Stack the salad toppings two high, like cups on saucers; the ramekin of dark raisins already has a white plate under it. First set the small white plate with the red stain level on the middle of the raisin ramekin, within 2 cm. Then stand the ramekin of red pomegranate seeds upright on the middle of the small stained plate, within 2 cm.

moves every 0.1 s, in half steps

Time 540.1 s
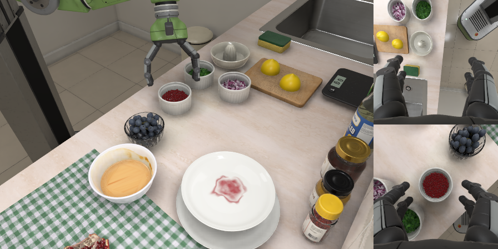C544 R488613410506589455401500487104t518440646i518560646m482559646r482440646e407567443 L517570481501599485421510561126t518574647i518426647m482426647r482574647e446527517

R498516494
R499536488
R499546484
R500542485t500504500i500496500m500496500r500504500
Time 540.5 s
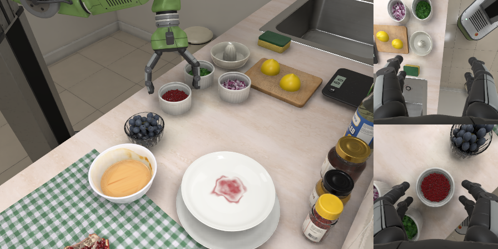C544 R488619408505589455401500487104t518440646i518560646m482559646r482440646e408569443 L517570481501599485421510561126t518574647i518426647m482426647r482574647e446527517

R499532488t500506500i500494500m500494500r500506500
R500522492i500494500r500506500
R499510496499500498500
Rt500502500
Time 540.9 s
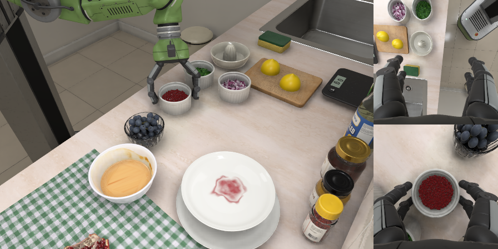C544 R488625405506589455401500488092t518446646i518554646m482554646r482446646e408571442 L517570481501599485421510561126t518574647i518426647m482426647r482574647e446527517

Rt500500501i500495501m500495501r500505501
Rt500506501i500486500m500486500r500514500
Rt500503500i500495500m500495500r500505500
Rt500508500i500496500m500495500r500504500
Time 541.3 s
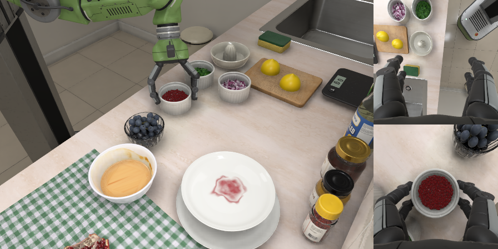C544 R488625405506589455401500488081t518450647i518546647m482546647r482453647e408571442 L517570481501599485421510561126t518574647i518426647m482426647r482574647e446527517

Rt500501500i500494500m500494500r500506500
Rt500512500i500477498m500477498r500523498
Rt500523498i500462492m500462492r500538492
Rt500528496i500457489m500458489r500544489
Ri500459489
hold
Rt500525497i500461490m500461490r500541490
Rt500523497i500462491m500462491r500539491
R497494503t500522498i500464492m500464492r500537492
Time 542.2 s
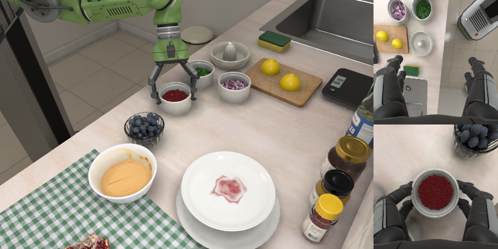C544 R488625405506589455401500488075t518453647i518544647m482544647r482455647e408571442 L517570481501599485421510561126t518574647i518426647m482426647r482574647e446527517

R498478501m500465492
R501458496i500465492
R505434480500496500500r500536492
R510420464500494500500
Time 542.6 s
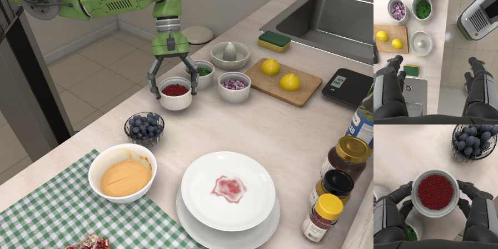C544 R489618404506589455401500486075t518453647i518544647m482544647r482455647e408569442 L517570481501599485421510561126t518574647i518426647m482426647r482574647e446527517

R516420441500488500500
R522434425500484500500
R525448414500482500500
R526458409498482499500
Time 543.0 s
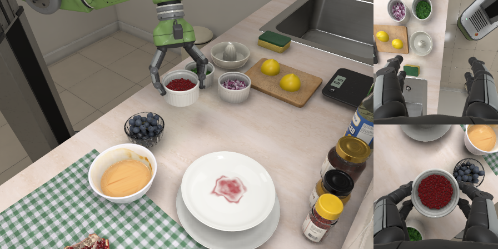C544 R494605389510590457403500477075t518453647i518544647m482544647r482455647e414564437 L517570481501599485421510561126t518574647i518426647m482426647r482574647e446527517

R528466404498482499500
R528472404499482498500
R528478402499484498500
R528484402498484499500
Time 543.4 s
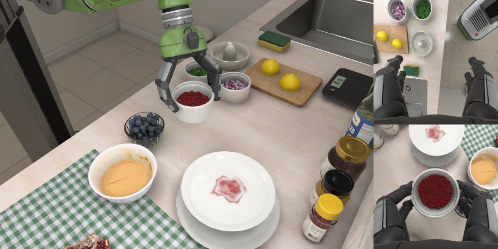C544 R501600369516589458406500465075t518453647i518544647m482544647r482455647e422560428 L517570481501599485421510561126t518574647i518426647m482426647r482574647e446527517

R528488402498484499500
R530490402499482498500
R530494402499482498500
R530498402499484498500
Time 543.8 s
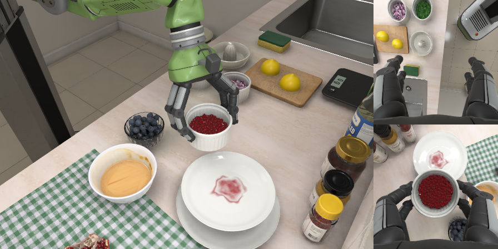C544 R507599348521590461411500454075t518453647i518544647m482544647r482455647e431555416 L517570481501599485421510561126t518574647i518426647m482426647r482574647e446527517

R528504404498484499500
R526508409498484499500
R519516430499486498500
R514518454499490498500
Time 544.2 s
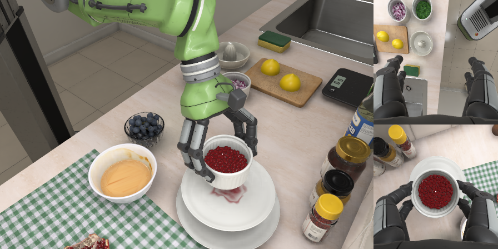C544 R513601330524590463417500445075t518453647i518544647m482544647r482455647e438548403 L518570481501599485421510561126t518574647i518426647m482426647r482574647e446527517

R506512479
hold
hold
hold
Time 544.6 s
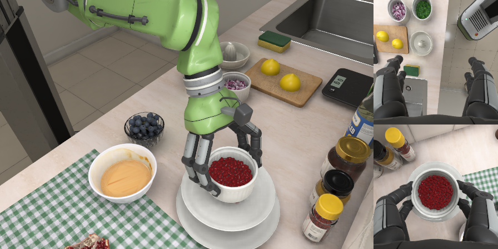C544 R514603327526589463418500443075t518453647i518544647m482544647r482455647e439547400 L518570481501599485421510561126t518574647i518426647m482426647r482574647e446527518

R497496505499500498500
hold
hold
R497512503
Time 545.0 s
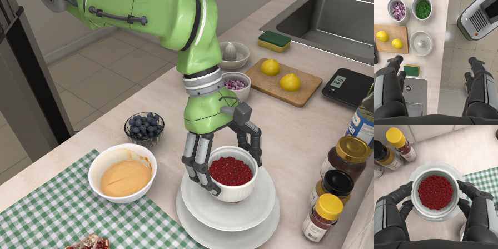C544 R515603327526589463418500443075t518453647i518544647m482544647r482455647e439548401 L517570481501599485421510561126t518574647i518426647m482426647r482574647e446527517

R497526503
R497530503
R497520503
R497514503
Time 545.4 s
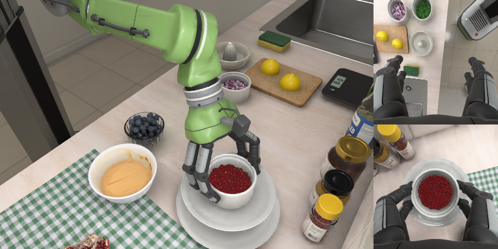C544 R515609327526589463418500443075t518453647i518544647m482544647r482455647e439550400 L518570481501599485421510561126t518574647i518426647m482426647r482574647e446527517

R495510504
hold
hold
R497500503t500511499i500482498m500482498r500519498
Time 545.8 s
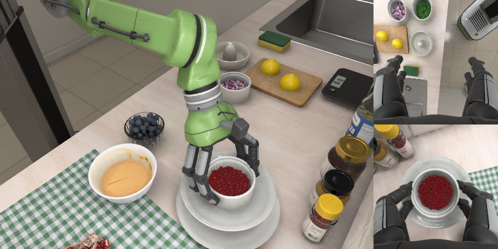C544 R514610327526589463418500443076t518453647i518544647m482544647r482455646e439550400 L517570481501599485421510561126t518574647i518426647m482426647r482574647e446527517

Rt499500500i500500501m500500501r500500501
Rt500499500i500501500m500501500r500499500
Rt500499500i500501500m500501500r500499500
Rt500499500i500501500m500501500r500499500
Rt500498500i500502500m500502500r500498500
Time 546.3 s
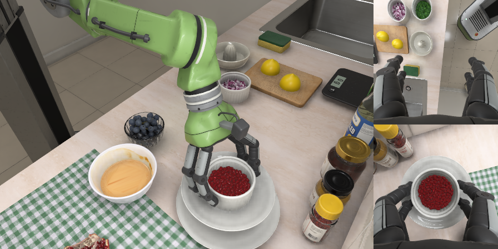C544 R515611327526589463418500443081t518450646i518547647m482547647r482452647e439550400 L517570481501599485421510561126t518574647i518426647m482426647r482574647e446527517

Rt500493500i500508500m500509500r500493500
Rt500495500i500507500m500507500r500494500
Rt500498500
Rt500501500
R495490506t500498500i500504500m500504500r500496500
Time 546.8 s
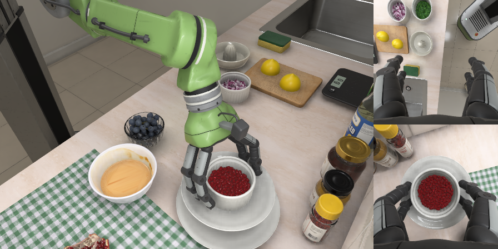C544 R514611327526589463418500443093t518445647i518554647m482553647r482446647e439550400 L517570481501599485421510561126t518574647i518426647m482426647r482574647e446527517

R494480508t500495500i500506500m500507500r500494500
R488466516
R482456524
R473444537
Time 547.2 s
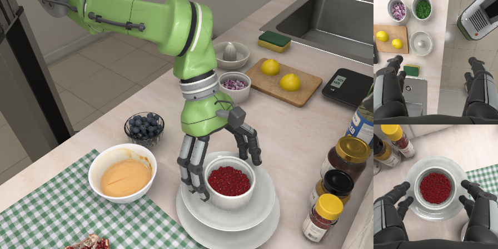C544 R513605329526589463418501443103t518441647i518559647m482560647r482441647e437551403 L518570481501599485421510561126t518574647i518426647m482426647r482574647e446527517

R464436548
R459432560
R456434563
R457442560
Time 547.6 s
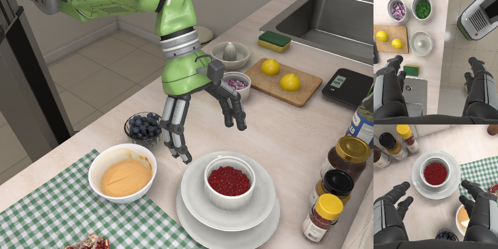C544 R505592340527589463418501443103t518440647i518560647m482560647r482441647e429553411 L517570481501599485421510561126t518574647i518426647m482426647r482574647e446527517

R463454552
R475470536
R487486518
hold
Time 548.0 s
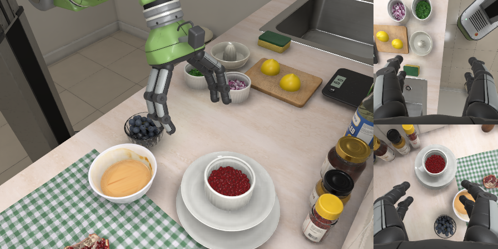C544 R500586347527589463418501443103t518440647i518560647m482560647r482441647e425553416 L517570481501599485421510561126t518574647i518426647m482426647r482574647e446527517

hold
hold
hold
R497496503
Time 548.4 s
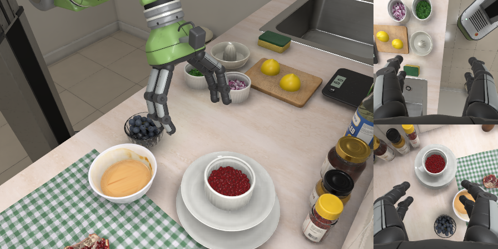C544 R500586347526589463418500443103t518440647i518560647m482560647r482441647e425553416 L517570481501599485421510561126t518574647i518426647m482426647r482574647e446527517

hold
hold
hold
hold
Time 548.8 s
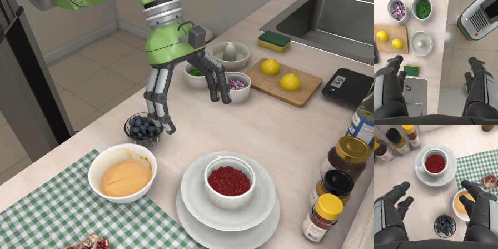C544 R500586347526589463418500443103t518440647i518560647m482560647r482441647e425553416 L517570481501599485421510561126t518574647i518426647m482426647r482574647e446527517

hold
hold
hold
hold
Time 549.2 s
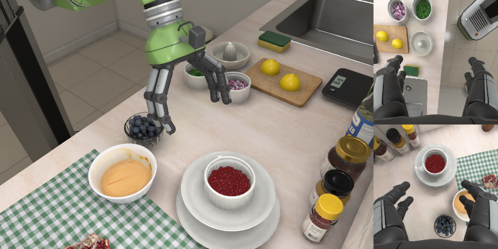C544 R500586347526589463418500443103t518440647i518560647m482560647r482441647e425553416 L517570481501599485421510561126t518574647i518426647m482426647r482574647e446527517

done
